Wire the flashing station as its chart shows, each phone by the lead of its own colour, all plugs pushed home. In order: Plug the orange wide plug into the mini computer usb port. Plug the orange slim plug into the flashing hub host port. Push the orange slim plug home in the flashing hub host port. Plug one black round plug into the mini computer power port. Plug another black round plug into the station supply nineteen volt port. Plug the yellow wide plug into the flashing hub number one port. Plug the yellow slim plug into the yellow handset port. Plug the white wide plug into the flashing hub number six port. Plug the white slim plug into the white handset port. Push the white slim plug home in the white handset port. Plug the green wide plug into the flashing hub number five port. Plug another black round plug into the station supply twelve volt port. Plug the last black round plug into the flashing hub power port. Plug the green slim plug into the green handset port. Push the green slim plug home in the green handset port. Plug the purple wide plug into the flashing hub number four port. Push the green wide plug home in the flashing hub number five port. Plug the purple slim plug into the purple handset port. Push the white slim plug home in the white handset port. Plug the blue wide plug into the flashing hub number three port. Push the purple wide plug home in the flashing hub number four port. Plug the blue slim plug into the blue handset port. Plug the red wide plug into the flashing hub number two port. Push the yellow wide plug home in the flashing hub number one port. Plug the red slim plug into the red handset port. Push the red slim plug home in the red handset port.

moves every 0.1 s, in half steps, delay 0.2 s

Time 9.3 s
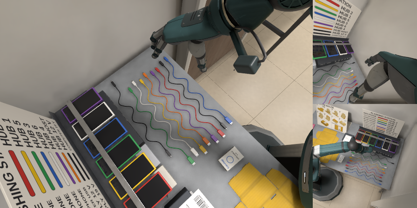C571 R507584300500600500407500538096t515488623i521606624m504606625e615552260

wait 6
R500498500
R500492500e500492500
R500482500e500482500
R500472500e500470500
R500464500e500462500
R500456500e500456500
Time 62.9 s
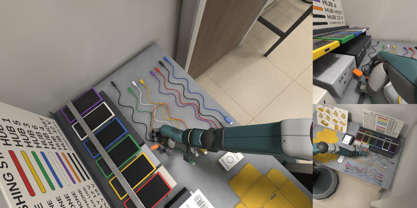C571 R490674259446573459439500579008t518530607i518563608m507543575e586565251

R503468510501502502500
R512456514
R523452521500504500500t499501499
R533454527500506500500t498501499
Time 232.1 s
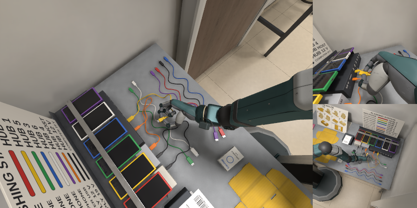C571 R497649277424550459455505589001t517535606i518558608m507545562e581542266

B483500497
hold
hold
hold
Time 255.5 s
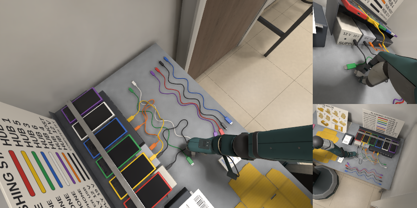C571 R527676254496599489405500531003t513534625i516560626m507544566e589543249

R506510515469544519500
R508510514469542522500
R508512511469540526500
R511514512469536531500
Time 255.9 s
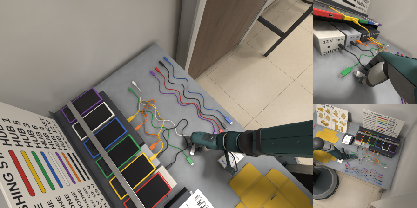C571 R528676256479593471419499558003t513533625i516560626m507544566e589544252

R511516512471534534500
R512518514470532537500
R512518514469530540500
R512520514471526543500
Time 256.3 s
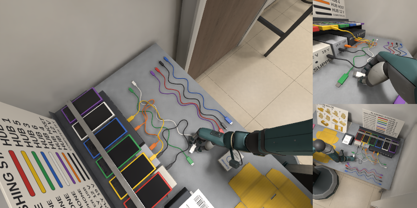C571 R529676257452579462437500577003t514534625i516560626m507544566e589550254

R511518512476520543500
R510518510484512529500
R507516508492506514500
R506514506
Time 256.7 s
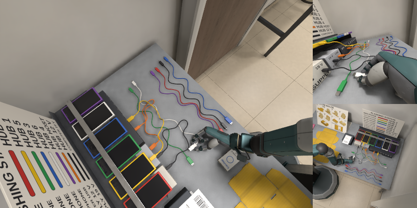C571 R530677259426553459451500587003t517533625i516559626m506544566e588564255

hold
Rt496510497m500500499
hold
hold
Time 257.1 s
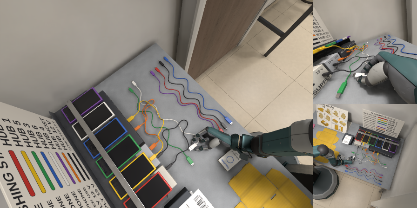C571 R530678259421546459454500589004t518532625i517559626m507544566e589568255

Rt497515495i501489496
Rt498521493i502484494
Rt497523492i502482493m500501498
hold
Rm500501498
hold
R505510504
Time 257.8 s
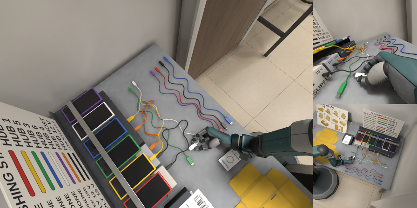C571 R530678259421546459454500589004t518533625i517558626m507545563e589568255

R505504504
R505498504
R505492504
R505484504
R501472502t499519494i502484494m500500499
R500468500t502513496i502489496
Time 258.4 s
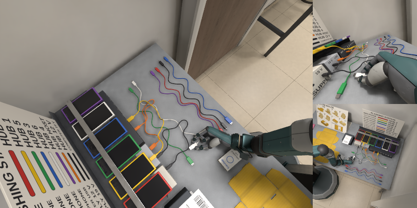C571 R531677259422547459454500589003t515534625i516559626m507545563e588567256

R498478501t503511497i502490497
hold
Ri501490497
R500500500
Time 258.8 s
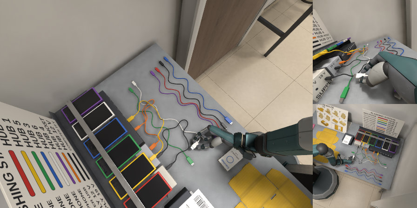C571 R531672260422547459454500589003t512534625i516559626m507545563e588562256

hold
hold
hold
R511456496498500505500
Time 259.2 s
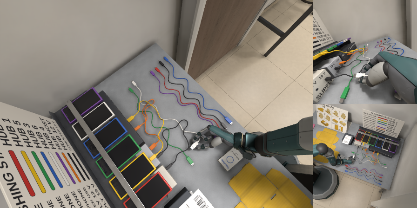C571 R531672260422547459454500589004t513534625i516560626m507545562e588562256

R522414490496502509500
R527390487494502510500t503512496i502489496
R527390487494502510500t503514496i502487496
R525390487495500512500t503516495i502485495
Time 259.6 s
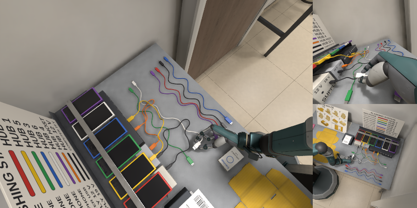C571 R532666259421545459454500589004t513534625i516560626m507545562e588555256

R525392487493500513500t503517494i502483494
R524390485494500510500t503519494i503481493
R518390488494500510500t504520493i504480492
R510390492496500509500t503520493
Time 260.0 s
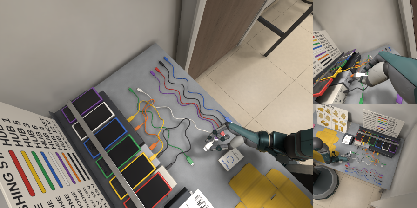C571 R538641257417537458455500589003t514534625i515560626m507545562e592536254

R503396496
R496398500499500503500
R489398504
R485398506t503518494i500483494
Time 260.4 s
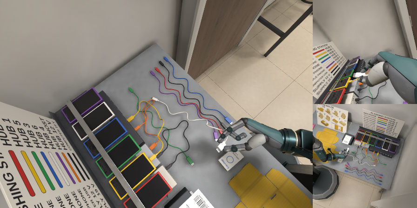C571 R540619255415532458456500590003t514535625i518559626m507545562e600517252

R486398508498502501500t503516495i500485495
R485400510t503510497i499490497
R482402512t503511497i501488496
R478416519500502500500t502513496i502486495
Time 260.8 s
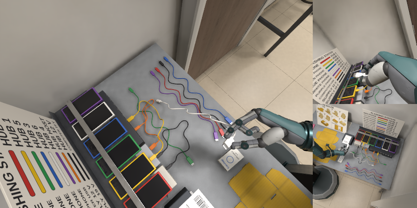C571 R538601256415531458456500590003t514535625i517560626m507545562e615499249

R474430528500504500500t501511497i502488496
R466448537500506500500
R456462540502506499500t500511497i502490497
R449488540
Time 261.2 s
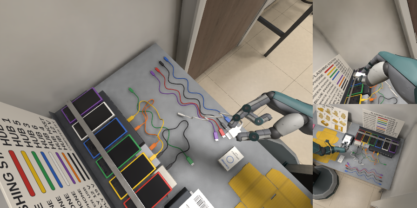C571 R534581260414531460458501591003t516534625i515560626m507545562e629488247

R445508537501504502500t500512496i502489496
R442524536t501514496i502487496
R443530534500504500500t501516495i502485495
R445532533t501517494i502483494
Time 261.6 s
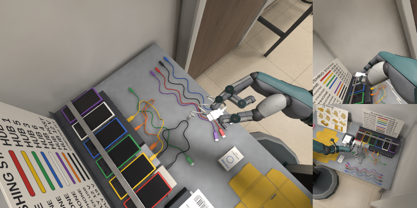C571 R523577268413531463461500592003t516534625i516560626m507545562e627489249

R445532533t501518494i503481493
R442532532500502500500t501520493i504479492
R447532529500502500500
R468520520
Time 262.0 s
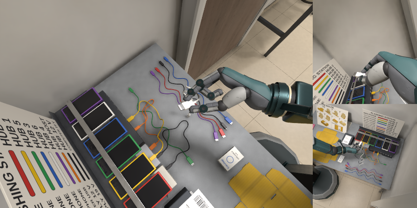C571 R513582273412531464462500593003t516535625i515560626m507545562e617497253

Ri501480492
Rt502517494i500483493
Rt503512496i500488496
Rt502510497i501490497
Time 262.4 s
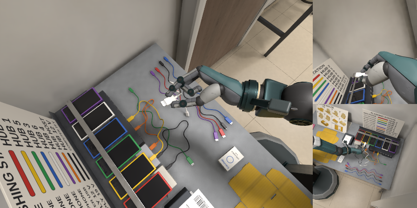C571 R504588278412531465463500593002t515535625i518560626m507545562e612503255

Ri502490497
R501500502
Ri502489497 B503500500
B513500502
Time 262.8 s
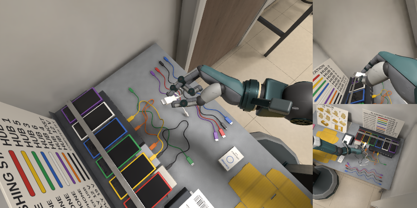C571 R504587278412531465463500593003t516534625i515560626m507545562e612503255

B527500505
B541500508
B552501510
B560501512
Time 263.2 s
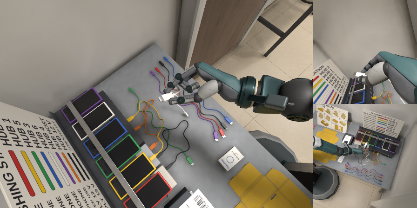C571 R501587281412531465463500593003t516534625i516560626m507545562e608503258

B564501512
B564501511
B561501511
B554500509
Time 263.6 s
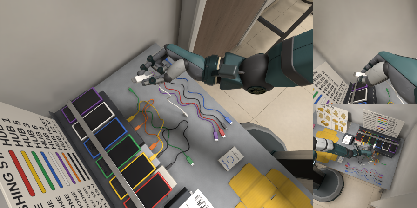C571 R487587292413531463461500592003t516534625i516560626m507545562e593503274

B543500507
B530500506
B516500504
hold
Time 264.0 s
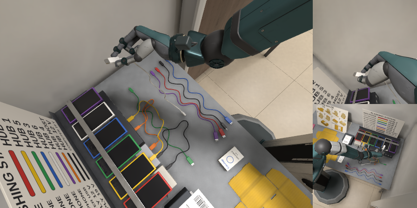C571 R468588306414531460458500591003t516534625i516560626m507545562e577503289

hold
hold
hold
hold
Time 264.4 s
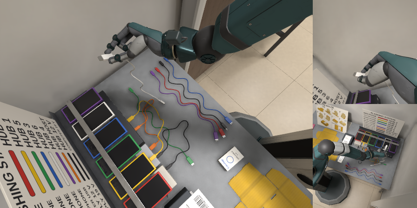C571 R465587307414531459457500590003t516534625i516560626m507545562e574503292

hold
hold
hold
hold
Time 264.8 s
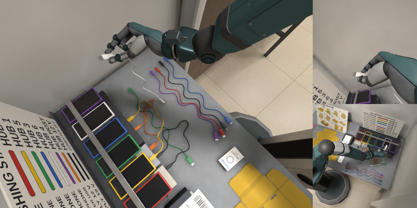C571 R466587307414531459457500590003t516534625i516560626m507545562e574503292

hold
hold
hold
Rt500510497
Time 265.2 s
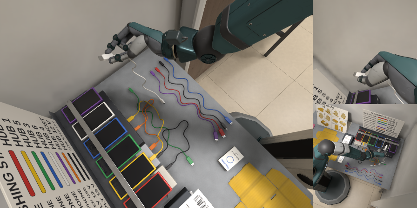C571 R466587307414531459457500590003t516534625i516560626m507545562e574503292

R498506501
R490538508503500494500
R481576515509498488500
R476598518512498484500
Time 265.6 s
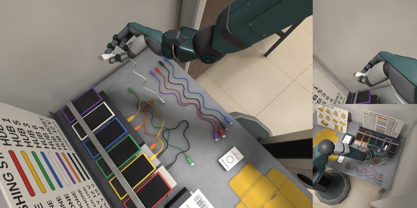C571 R465588307414531459457500590003t515534625i516560626m507545562e574503292

R477602520510498485500t500511497i502488496
R478600519510498485500t500513496i502486495
R477598520510498485500t500515495i502484494
R475598521511496483500t501517495i502483494
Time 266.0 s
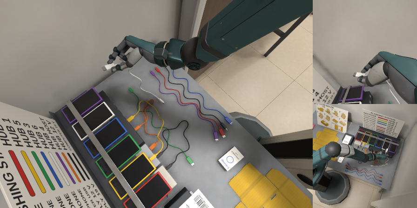C571 R461603310418540460456498590003t515534625i516560626m507545562e566514294

R476600522511496483500t502519494i503482493
R478600521510496485500t503521493i504480492
R479598523510496485500
R478598521509496484500
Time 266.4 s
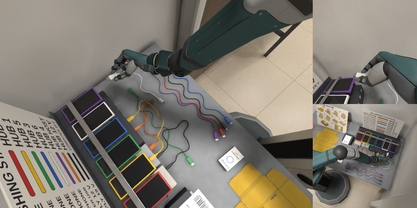C571 R456627314425554462453497588003t514534625i516559626m507545562e559529297

R476598522509496484500i501480492
R475600521510494485500
R477596520508494486500
R480576513506496490500
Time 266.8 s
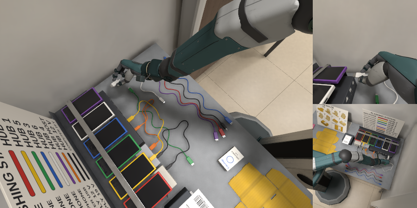C571 R451648318432564463450496586002t514535625i518559626m507545562e554547300

R483554507505496493500
R485534501
R485526497501498497500
R484520493t504518494i502483494
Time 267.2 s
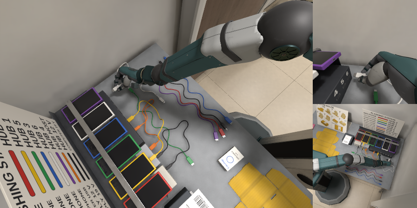C571 R447664320439571464446496584003t514534625i516559626m507545562e553565300

R484516488500498500500t504512496i502489496
R489510492t503511497i501490497
R496504497i502490497
Rt501511497
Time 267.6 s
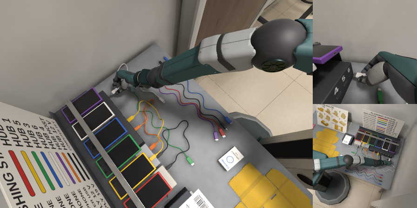C571 R444669319441572464445497584003t514534625i516559626m507545562e554573299

hold
hold
hold
hold
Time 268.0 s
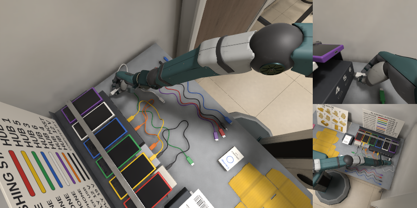C571 R443670318441572464445497583003t516534625i516560626m507545562e554574299

R496500497502498499500
R494500497501498497500
R491502496501498497500
R491500496501498497500
R495500496
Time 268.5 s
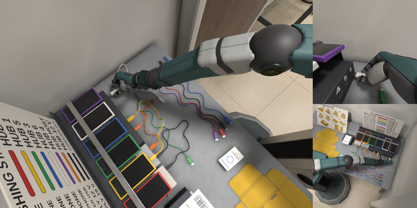C571 R442670318442572463444497583003t516534625i516560626m507545562e554575298

R495498496
hold
R498500496
R498500496
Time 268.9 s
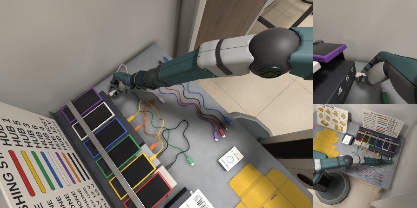C571 R441670317443573463443497582003t516534625i516560626m507545562e554576298

hold
Rt500511496i501488496
Rt501513496i502486496
Rt501515495i502485495
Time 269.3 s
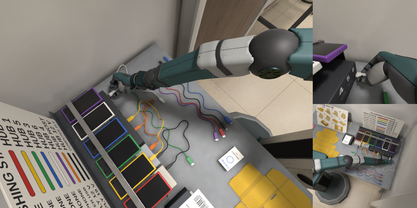C571 R441670317443573463443497582003t516534625i516560626m507545562e554577298

Rt501510497i502489497
Rt501512497i502487496
Rt501510497i502489497
Rt501511497i502488496
Rt501513496i502486495
